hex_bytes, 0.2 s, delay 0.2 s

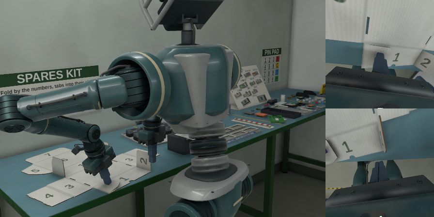R -48 482 1255, -1 100 1, 61 0 79, 0. L -209 525 1162, 20 94 27, 56 -34 75, 0. Base. Camera 1346, 0 22 98, 100 2 0

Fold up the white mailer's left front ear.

802811808800800800F4589C8B870586C7F97FCFFF800800800
